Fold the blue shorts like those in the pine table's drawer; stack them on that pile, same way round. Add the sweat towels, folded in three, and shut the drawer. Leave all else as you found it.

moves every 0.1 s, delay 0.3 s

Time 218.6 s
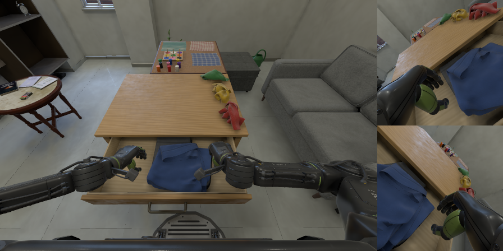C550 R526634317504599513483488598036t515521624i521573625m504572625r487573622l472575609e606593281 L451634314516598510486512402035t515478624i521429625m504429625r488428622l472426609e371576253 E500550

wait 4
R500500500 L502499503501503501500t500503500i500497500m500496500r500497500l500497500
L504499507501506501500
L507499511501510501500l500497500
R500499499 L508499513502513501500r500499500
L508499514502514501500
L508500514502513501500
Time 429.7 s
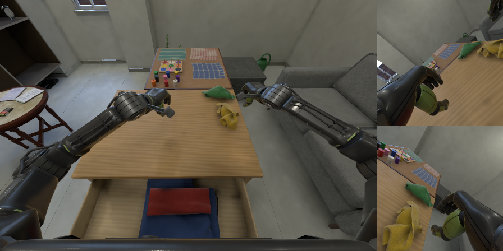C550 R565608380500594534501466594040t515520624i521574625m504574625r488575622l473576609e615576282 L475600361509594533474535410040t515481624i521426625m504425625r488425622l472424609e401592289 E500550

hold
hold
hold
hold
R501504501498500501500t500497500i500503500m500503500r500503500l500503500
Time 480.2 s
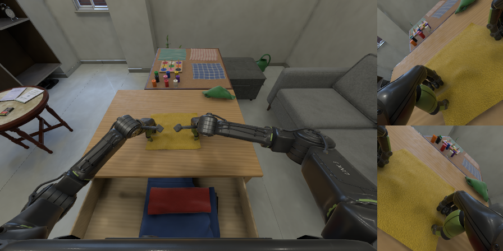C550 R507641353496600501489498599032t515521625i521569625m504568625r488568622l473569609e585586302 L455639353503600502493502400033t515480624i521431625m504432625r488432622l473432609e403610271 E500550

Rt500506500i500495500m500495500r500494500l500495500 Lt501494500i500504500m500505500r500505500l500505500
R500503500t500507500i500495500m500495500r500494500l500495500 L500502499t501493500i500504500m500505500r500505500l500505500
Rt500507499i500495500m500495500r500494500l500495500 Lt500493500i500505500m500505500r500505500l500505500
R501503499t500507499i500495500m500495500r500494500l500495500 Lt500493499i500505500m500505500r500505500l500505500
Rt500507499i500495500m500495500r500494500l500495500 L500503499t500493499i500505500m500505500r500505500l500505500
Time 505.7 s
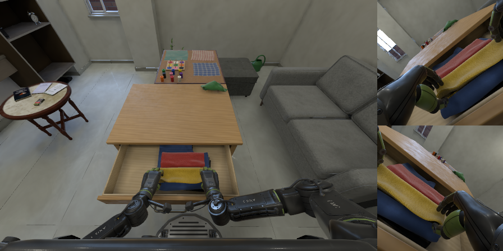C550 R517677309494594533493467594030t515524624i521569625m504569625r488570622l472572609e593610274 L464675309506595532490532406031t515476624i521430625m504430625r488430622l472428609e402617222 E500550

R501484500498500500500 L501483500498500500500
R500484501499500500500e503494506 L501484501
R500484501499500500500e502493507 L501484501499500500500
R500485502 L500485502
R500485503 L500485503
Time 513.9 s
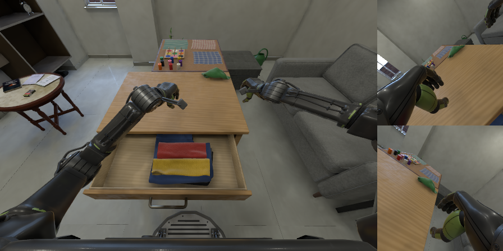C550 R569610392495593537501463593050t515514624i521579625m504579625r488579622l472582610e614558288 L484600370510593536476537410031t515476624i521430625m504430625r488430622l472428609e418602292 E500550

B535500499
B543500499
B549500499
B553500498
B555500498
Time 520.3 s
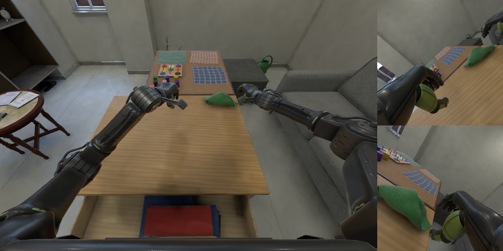C550 R573628408492589545495455589060t515509624i521584625m504584625r488585622l472587610e602571296 L484600370510593536476537410031t515476624i521430625m504430625r488430622l472428609e418602292 E500550

R499510502
R499510501
R498507500
R498504500
hold
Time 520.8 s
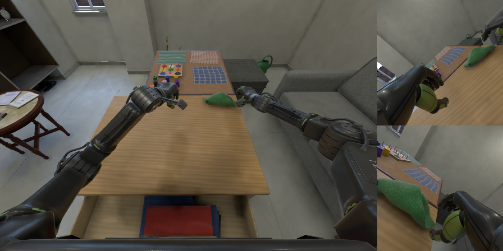C550 R573634409492589545495455589060t515509624i521584625m504584625r488585622l472587610e598576298 L484600370510593536476537410031t515476624i521430625m504430625r488430622l472428609e418602292 E500550

hold
hold
hold
hold
R499499499
R499500499
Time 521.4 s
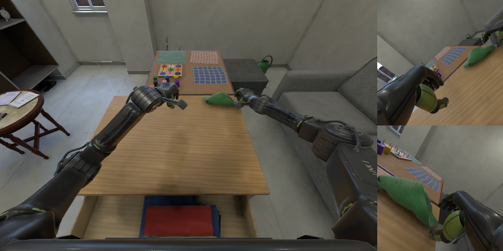C550 R572637410492589545495455589060t515509624i521584625m504584625r488585622l472587610e597577298 L484600370510593536476537410031t515476624i521430625m504430625r488430622l472428609e418602292 E500550

R499500499
hold
R500499499
R500500499
hold
R499500498
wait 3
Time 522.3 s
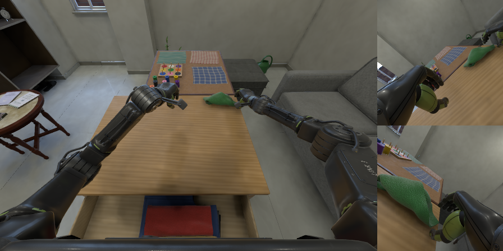C550 R572637410492589545495455589059t515510624i521584625m504584625r488585622l472587610e596577298 L484600370510593536476537410031t515476624i521430625m504430625r488430622l472428609e418602292 E500550

Rt500506500i500495500m500495500r500495500l500496500
hold
Ri500495500m500495500r500495500l500497499
Rt500504500i500495500m500495500r500495500l500497500
R499498499t500503500i500495500r500495500l500496500
Rt500503500i500495500m500496500r500495500l500495500
Rt500503500i500495500m500496500r500494500l500496500
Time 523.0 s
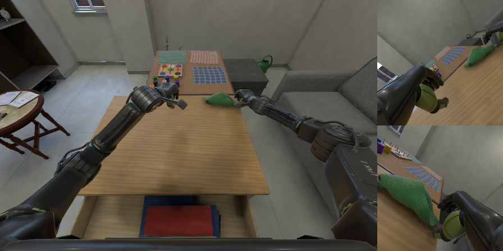C550 R572638410492589545495455589045t515517624i521576625m504577625r488578622l472581609e596578298 L484600370510593536476537410031t515476624i521430625m504430625r488430622l472428609e418602292 E500550

Rt500503500i500495500m500496500r500494500l500496500
Rt500503500i500495500m500496500r500494500l500495500
Rt500504500i500495500m500496500r500494500l500495500
Rt500504500i500495500m500496500r500494500l500495500
Rt500504500i500495500m500496500r500494500l500495500
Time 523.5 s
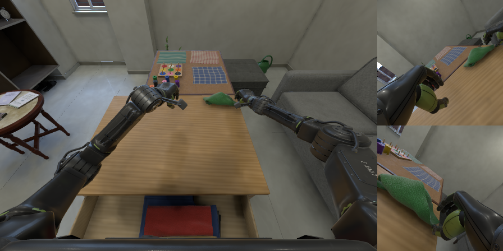C550 R572637410492589545495455589035t515521624i521569625m504571625r488570622l472575609e596578298 L484600370510593536476537410031t515476624i521430625m504430625r488430622l472428609e418602292 E500550

Rt500504500i500494500m500496500r500494500l501495500
Rt500504500i500494500m500496500r500494500l501495500
Rt500504500i500494500m500496500r500494500l500495500
Rt500504500i500494500m500496500r500494499l500495500
Rt500505500i500494500m500496500r500494499l500495500
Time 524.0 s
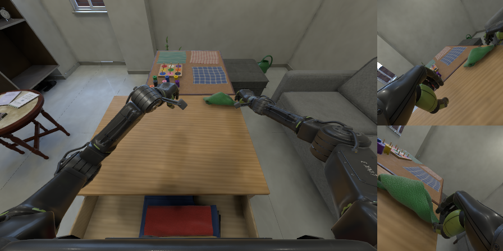C550 R572637410492589545495455589020t515527624i521560626m504564625r488559622l473566609e596578298 L484600370510593536476537410031t515476624i521430625m504430625r488430622l472428609e418602292 E500550

Rt500505500i500494499m500496500r500495500l500494500
Rt500505500i500494499m500496500r500496500l500495500
Rt500505500i500495499m500496500r500495500l500494500
Rt500505500i500496499m500496500r500495500l500494500
Rt500505500i500497499m500496500l500494500
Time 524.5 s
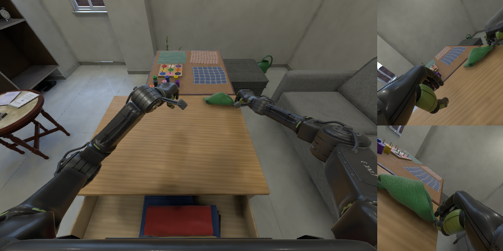C550 R572637410492589545495455589005t515534624i521551625m504558625r488551622l472557609e596578298 L484600370510593536476537410031t515476624i521430625m504430625r488430622l472428609e418602292 E500550

Rt500505500m500495500l500495500
Rt500506500m500495500
Rt500507500m500495500
Rt500508499m500495500
Ri500499500m500500499
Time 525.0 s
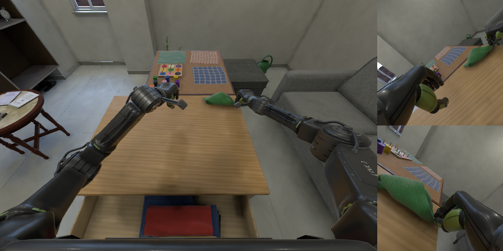C550 R572637410492589545495455589000t515539625i521549625m504552625r488547622l472550610e596578298 L484600370510593536476537410031t515476624i521430625m504430625r488430622l472428609e418602292 E500550

Rt502518493i499492497m500497498
Rt504530486i498484493m501493496
Rt505537479i498478490m501490495
Ri496479490
R499499499t505530482
Rt506530483i497479490m501490495
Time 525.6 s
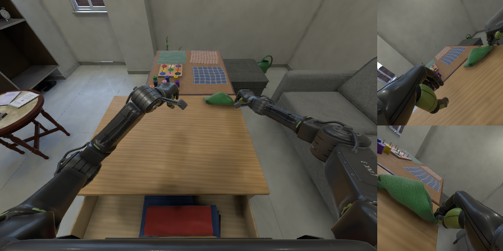C550 R572637410492589545495455589000t515547624i524550626m504549625r488547622l472549610e596578298 L484600370510593536476537410031t515476624i521430625m504430625r488430622l472428609e418602292 E500550

R499500499
R499500499t502494502i499501500m502502501r500504500l501504500
R499500498i500501500
R499500498
R499500499t502503498i500494498m500499499l500501500
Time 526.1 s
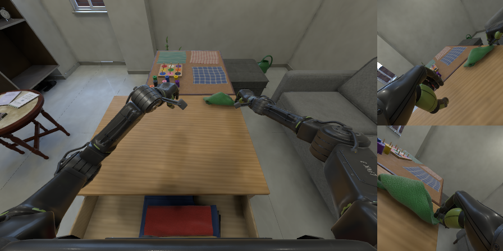C550 R572638410492589545495455589000t512550622i521550625m502549625r488547622l472549610e596578298 L484600370510593536476537410031t515476624i521430625m504430625r488430622l472428609e418602292 E500550

R499500499t501502498i500495498
R499500499t500498500i500497499m499501500
R499500499t500498500
R499500499
R499500498
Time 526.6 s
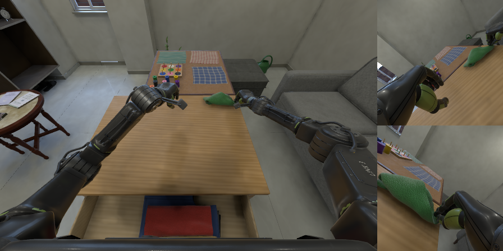C550 R572639410492589545495455589000t514547622i523552626m503549625r488551622l473553609e596579298 L484600370510593536476537410031t515476624i521430625m504430625r488430622l472428609e418602292 E500550

Rt500499500
R499499499
R499500499
Rt500499500i500499500
R499500499
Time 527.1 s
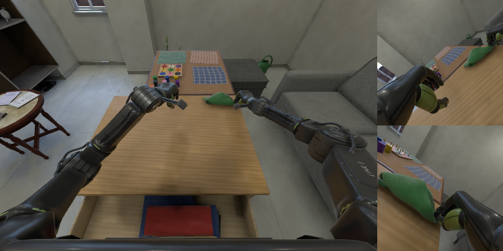C550 R572639410492589545495455589000t514547622i523552626m503550625r488551622l473553609e595579298 L484600370510593536476537410031t515476624i521430625m504430625r488430622l472428609e418602292 E500550

Rm499502501
R499500499
Rt501506498i499494498m500498500r500496500l500496500
Rt503519492i498487494m501494497
Rt505531484i497480490m502490495
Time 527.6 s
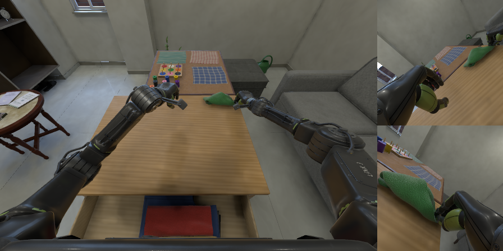C550 R572640410492589545495455589000t514546622i523552626m503550625r488551622l473553609e595580298 L484600370510593536476537410031t515476624i521430625m504430625r488430622l472428609e418602292 E500550

Rt505530484i496482491
Rt505525486
Ri499483492
hold
Rt507524487i499481491m504489494
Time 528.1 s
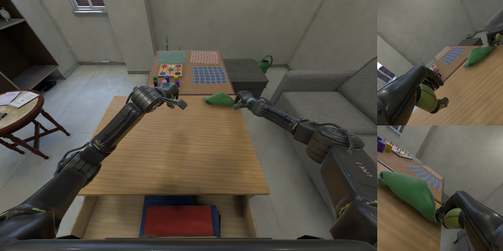C550 R572640410492589545495455589000t512555620i520548624m501550626r488547622l473549609e595580298 L484600370510593536476537410031t515476624i521430625m504430625r488430622l472428609e418602292 E500550

hold
hold
Rt504524485
Ri496480490
hold
